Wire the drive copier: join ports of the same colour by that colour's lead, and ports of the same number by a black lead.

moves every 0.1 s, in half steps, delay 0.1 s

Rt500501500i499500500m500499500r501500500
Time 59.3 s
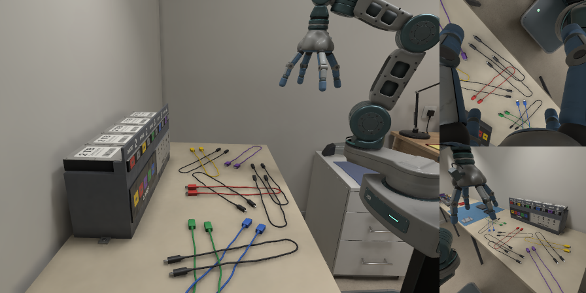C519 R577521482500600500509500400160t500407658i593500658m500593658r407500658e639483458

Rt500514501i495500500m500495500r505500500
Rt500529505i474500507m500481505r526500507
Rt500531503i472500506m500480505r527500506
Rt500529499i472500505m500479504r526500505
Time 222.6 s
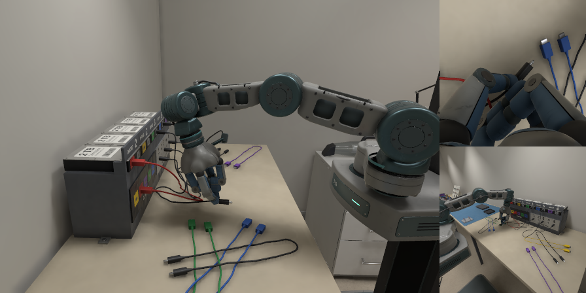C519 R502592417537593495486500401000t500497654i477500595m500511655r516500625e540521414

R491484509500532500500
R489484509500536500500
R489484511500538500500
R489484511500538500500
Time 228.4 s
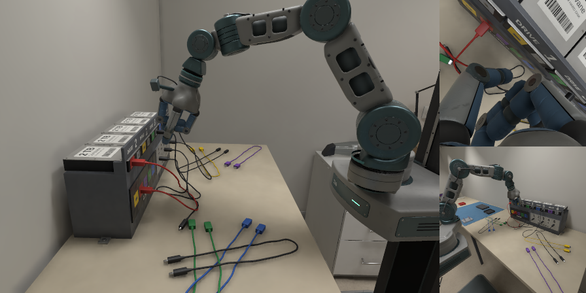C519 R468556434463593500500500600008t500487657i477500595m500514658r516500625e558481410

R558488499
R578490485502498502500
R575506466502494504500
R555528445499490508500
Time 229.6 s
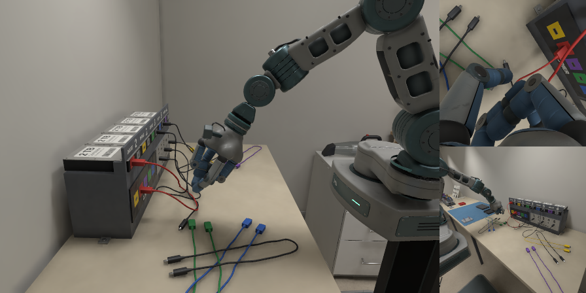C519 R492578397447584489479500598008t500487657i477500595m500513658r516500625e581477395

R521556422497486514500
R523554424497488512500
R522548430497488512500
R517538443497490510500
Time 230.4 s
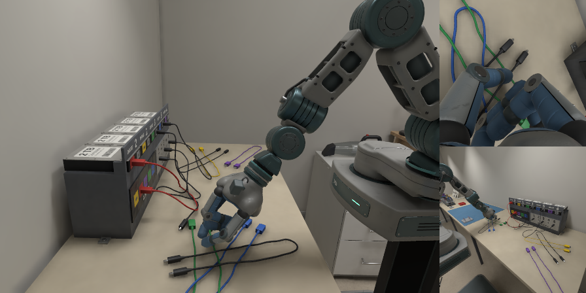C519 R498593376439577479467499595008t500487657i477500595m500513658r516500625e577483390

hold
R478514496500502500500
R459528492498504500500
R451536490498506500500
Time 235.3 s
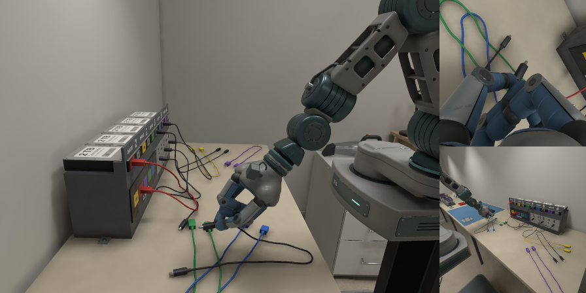C519 R505585375436575487480500598000t500495655i477500595m500510655r516500625e589477387

R491502485500506500500e487500485
R489504485500506500500
R487506485500508500500e479500484
R489506483500510502500e478498480
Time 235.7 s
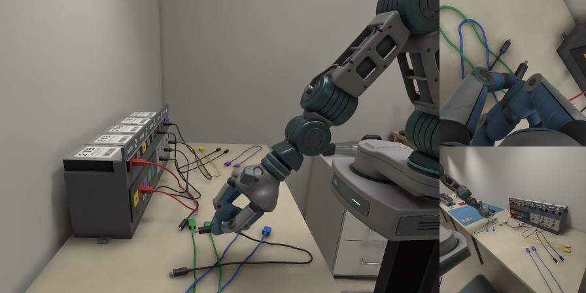C519 R503586372435575490485500599000t500495655i477500595m500510655r516500625e586477383

R487504485500512502500e476496480
R485506485500512500500e478500480
R485504487500512500500e480506478
R485504487500514500500e476502478
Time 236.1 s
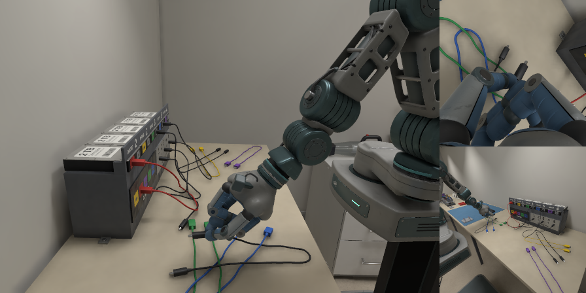C519 R500587369434575496494500600000t500495655i477500595m500510655r516500625e581477379

R483504488500514500500e474500480
R480506494500516502500e474504480
R482504494500518502500e474506478
R484502497500518502500e472504479
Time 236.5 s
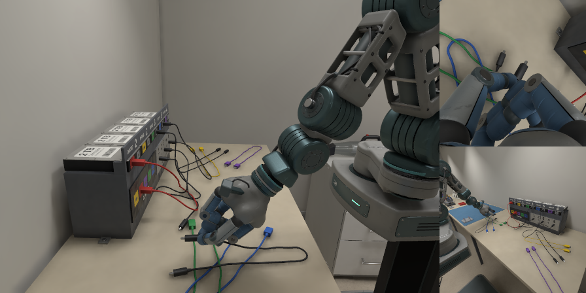C519 R496588367433574504506500600000t500495655i477500595m500510655r516500625e575478374

R484502503500518500500e471504483
R483504507500516500500e469504489
R483504509502510502500e466504497
R483506515502502502500e463500509
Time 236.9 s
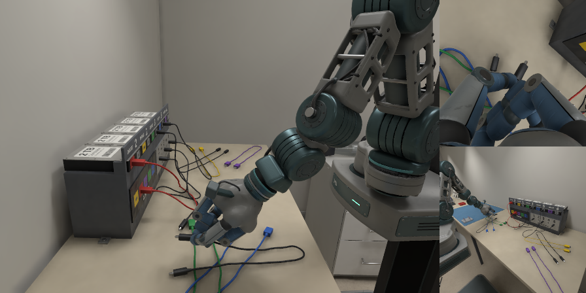C519 R493588369433574511517500599000t500495655i477500595m500510655r516500625e569478372

R484506519500496500500e464498521
R486504521500492500500e466496527
R488504521500492500500e469496531
R492504523500492502500e473496534
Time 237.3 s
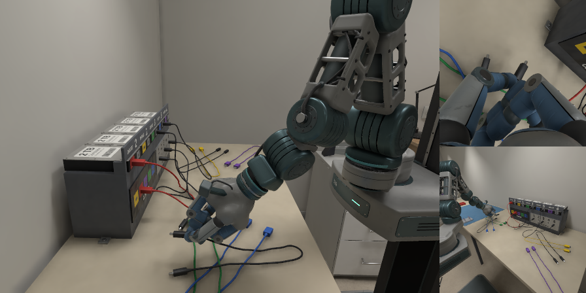C519 R490589373433574509513500599000t500495655i477500595m500510655r516500625e561478378

R494500526500492502500e479496536
R494496526500494500500e485494539
R494492520500494500500e490492541
R492486517500494500500e496492546
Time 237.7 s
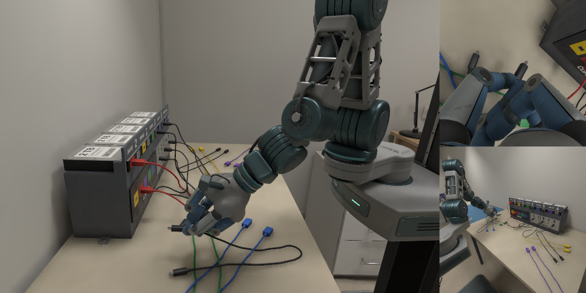C519 R488589378432573506508500600000t500495655i477500595m500510655r516500625e558477386

R493482513498494500500e502492550
R495480512498494500500e506492551
R497480512500494500500e508492551
R501480514500494500500e508494551
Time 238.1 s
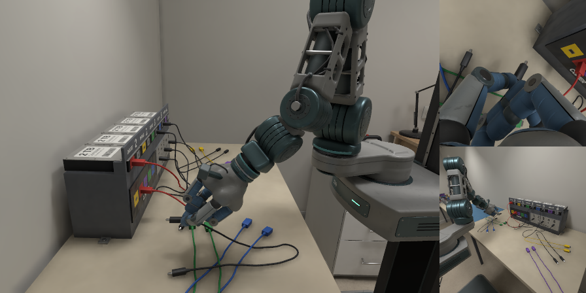C519 R487585381432573503504500600000t500495655i477500595m500510655r516500625e559475396

R505480514e510494551
R507480513500496500500e512496549
R507480511500494502500e514496549
R509480511e514496547
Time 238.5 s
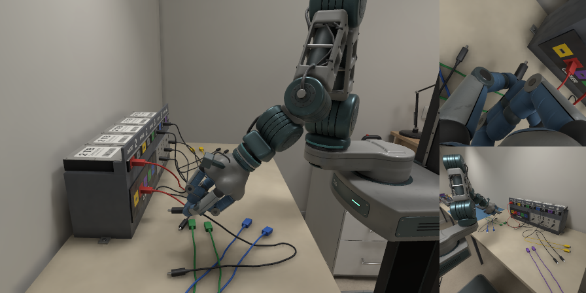C519 R488580383431572500501500600000t500495655i477500595m500510655r516500625e561474407

R513480511500496500500e516496546
R515480509500496500500e516498542
R515482509500496500500e517496540
R515484509500496500500e517496538
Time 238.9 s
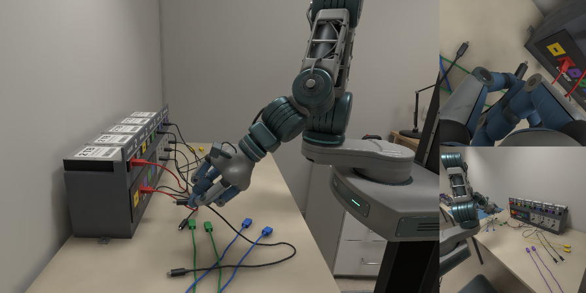C519 R491576386431572499498500600000t500495655i477500595m500510655r516500625e565473416

R515484507500496500500e517496536
R516484505e516498529
R515486507500498500500e514498525
R514490505500498500500e512496521
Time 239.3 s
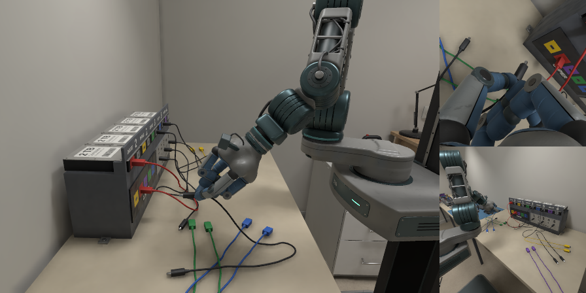C519 R495573387431572497496500600000t500495655i477500595m500510655r516500625e568472422

R512490505500498500500e510498521
R510492503500498500500e511500517
R508494503
R506496501
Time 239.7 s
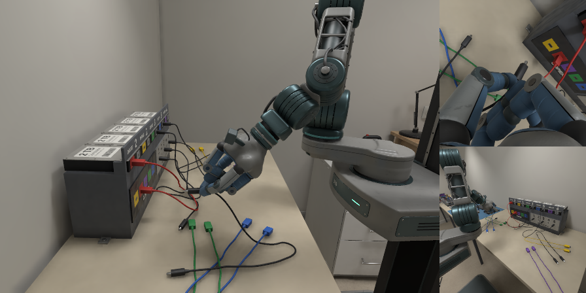C519 R497571388430572496495500600000t500495655i477500595m500510655r516500625e570472426

hold
hold
hold
R482486519500502500500
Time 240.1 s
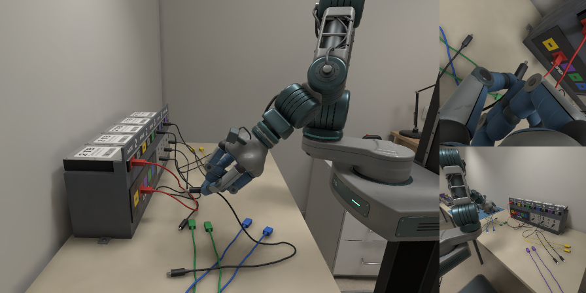C519 R497571388431572496495500600000t500495655i477500595m500510655r516500625e571472426

R464472539500504502500
R451462558500506502500
R444456561500506502500
R441456559500506502500
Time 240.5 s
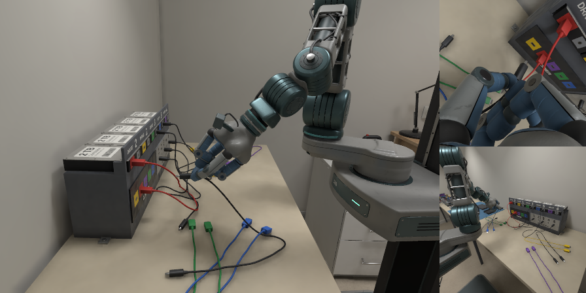C519 R488564398430571499498500600000t500495655i477500595m500510655r516500625e571471435

R437462555500506502500
R434474542500504502500
R433486530500504502500
R442496517
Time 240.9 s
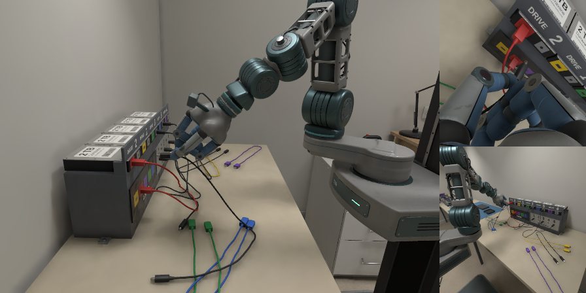C519 R474558408429570501502500600000t500495655i477500595m500510655r516500625e569471438

R457500508
R476500504
hold
hold
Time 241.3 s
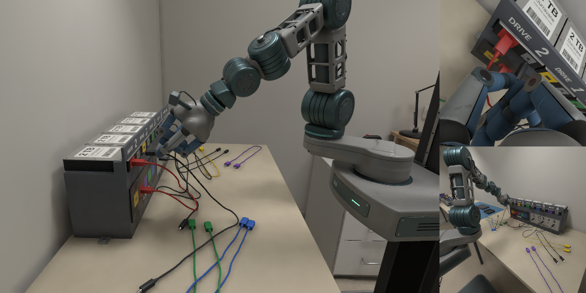C519 R468558409429570501502500600000t500495655i477500595m500510655r516500625e565472437

R502500500
hold
R496504502
R490508503
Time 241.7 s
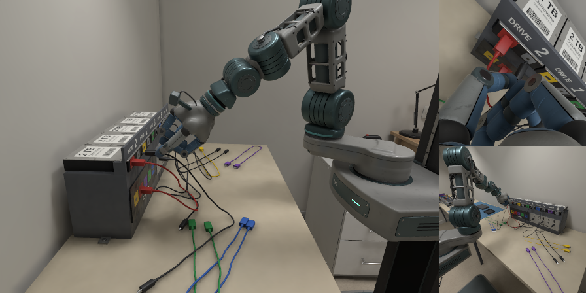C519 R468558409429570501502500600000t500495655i477500595m500510655r516500625e565472437

R488510505
R488508505
R492504503
hold
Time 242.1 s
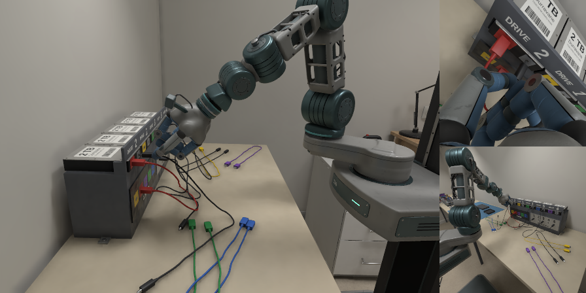C519 R465560410429570501502500600000t500495655i477500595m500510655r516500625e563473436

hold
hold
R496498498
R490498499
R484500501
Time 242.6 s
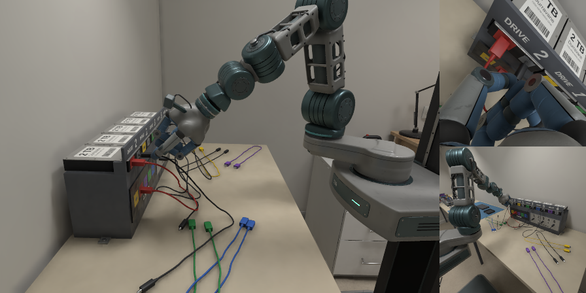C519 R465560410429570502502500600000t500495655i477500595m500510655r516500625e562473436

R480500502
R476500502
R478500500
hold
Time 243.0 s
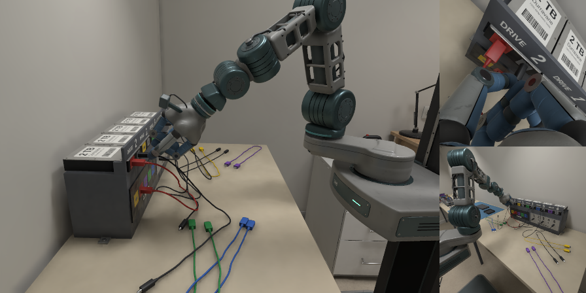C519 R463560410429571502502500600000t500495654i477500595m500510654r516500625e561474436

hold
R498498500i500500501r502500497
R508498499m500490494
R508500499
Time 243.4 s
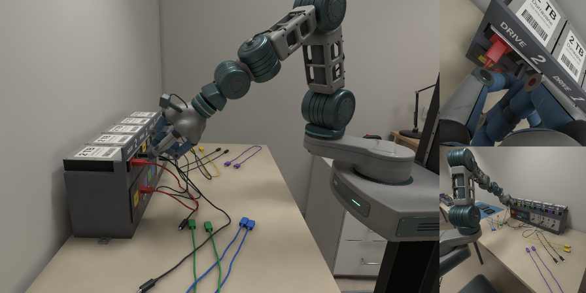C519 R463560410429570501502500600000t500495655i477500595m500510655r516500625e562473436

R508500499
hold
hold
Rt500498501i499500501m500500501
hold
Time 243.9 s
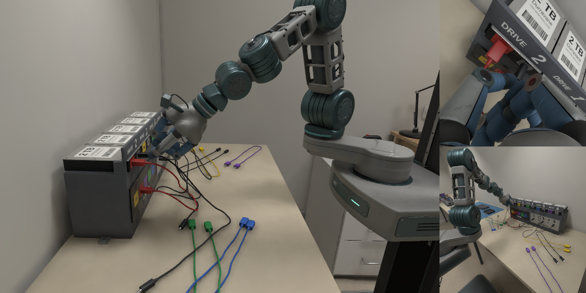C519 R463559410428570501502500600000t500495655i478500595m500511655r516500625e562473436

hold
R504500500500500500500t500498500m500500501
Rm500501501
Rt500498500
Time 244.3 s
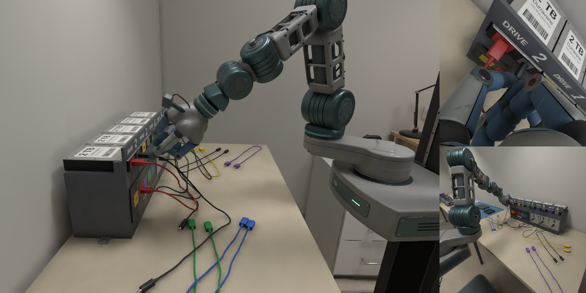C519 R464559410428570501502500600001t500493655i477500595m500513657r516500625e562473436

Rt500497501
Rt500496502r502500498
hold
Rt500497501
Rt500498500
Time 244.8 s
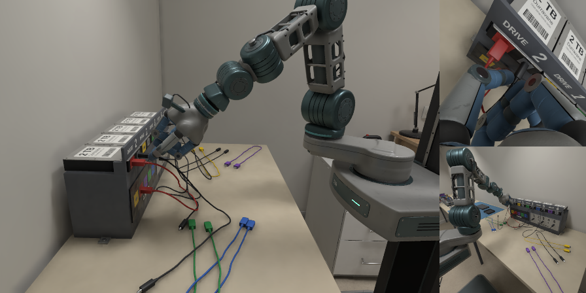C519 R464559410429570501502500600007t500487657i477500595m500513657r516500625e562473436

Rt500498500
R504498500i499500503r504500495
R524480502
R546462500500498500500
R550468480500486498500
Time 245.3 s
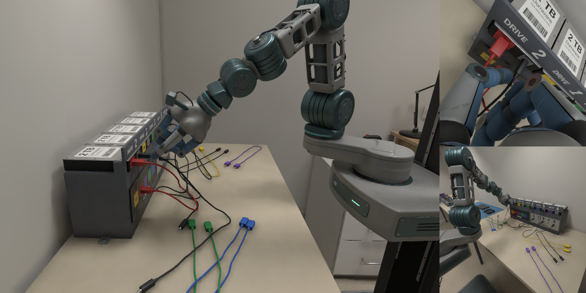C519 R469555410428570501501500600008t500486657i477500595m500513657r516500625e567471439

R540494457500472496500
R527520440500466496500
R522536436500462496500
R516552435500462496500
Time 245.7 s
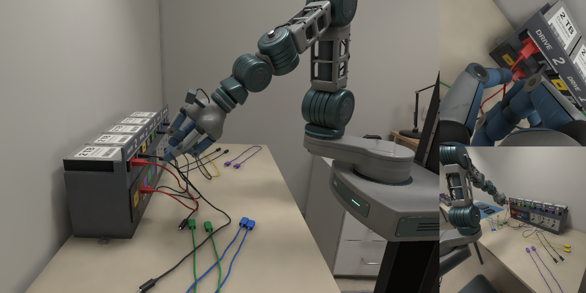C519 R476558398432572485479500598008t500486657i477500595m500513657r516500625e569471441

R514566437500462496500
R516572435500462496500
R516572435500462496500
R514572437502462496500e450534474
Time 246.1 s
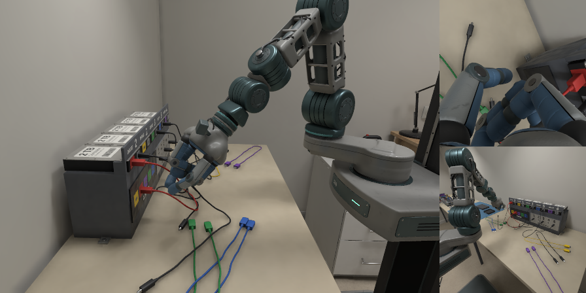C519 R479573384441574468453500588008t500486657i477500595m500513657r516500625e561474435

R514572437502460496500
R516570437500462496500
R513566439500464498500
R508554451502472498500
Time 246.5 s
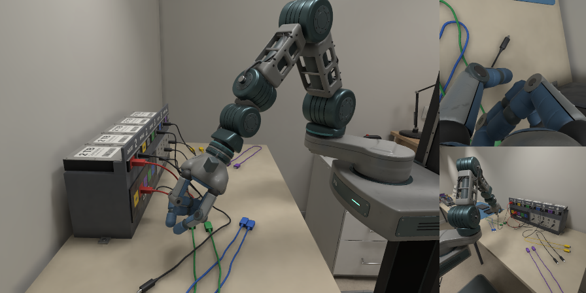C519 R483588370453576455431500572008t500486657i477500595m500513657r516500625e550483428

R507538468500480498500
R503520484
R501506494500496500500
hold
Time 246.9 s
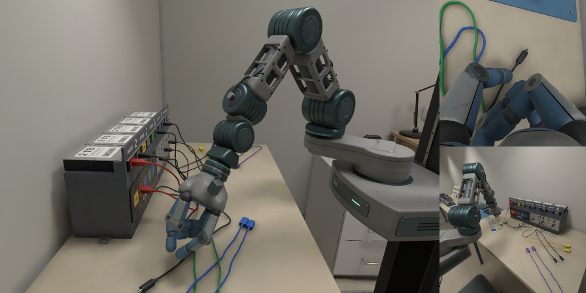C519 R484593366458577451424500565008t500486657i477500595m500513657r516500625e545486425

hold
R483514488
R466528475500502500500
R463538469
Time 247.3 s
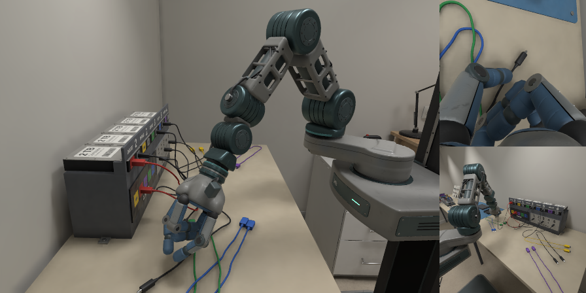C519 R480596363458577451424500565008t500486657i477500595m500513657r516500625e542489423

R468538473500502500500
R479534482
R487530489
R495518494
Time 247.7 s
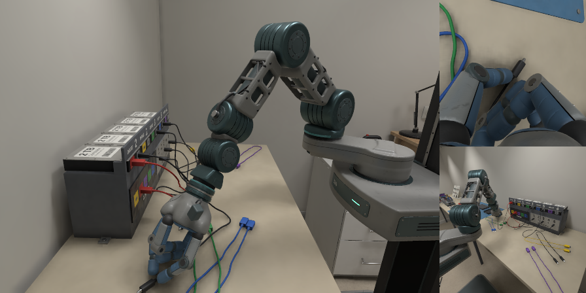C519 R475603358458577452425500566008t500486657i477500595m500513657r516500625e536496417

hold
Rm500502501
Rt500499501m500503502
Rt500510498m500490496
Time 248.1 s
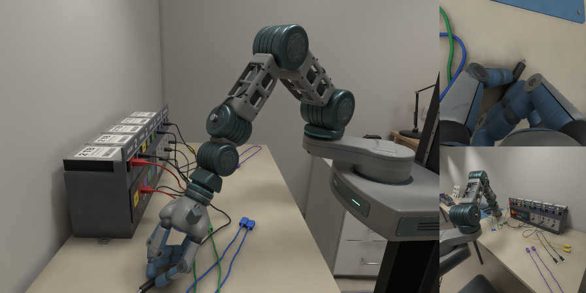C519 R475603358457576451425500566007t500487657i477500595m500513657r516500625e536496417

Rt500522489m500479487
Rm500480487
Rm500483488
hold
